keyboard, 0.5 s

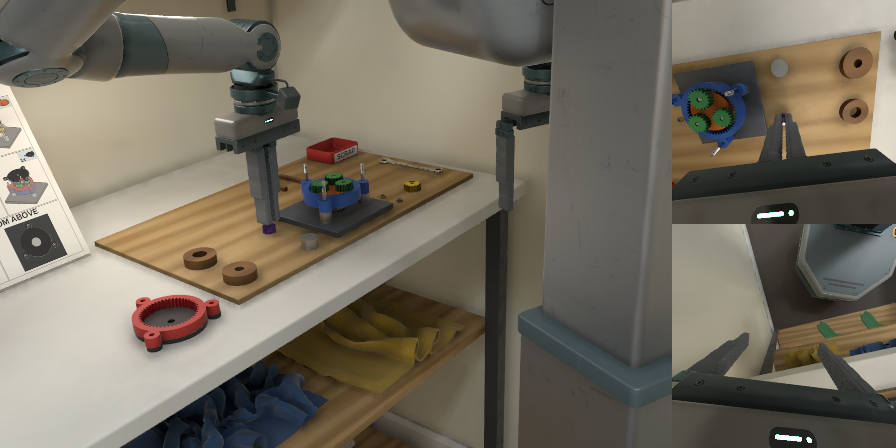R 295 454 1152, 0 100 0, -89 0 -45, 128. L -135 446 1111, 0 100 0, -66 0 -75, 7. Base. Camera 486, -3 39 92, 100 7 0

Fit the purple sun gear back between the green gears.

L> d11 r44 w6 x6
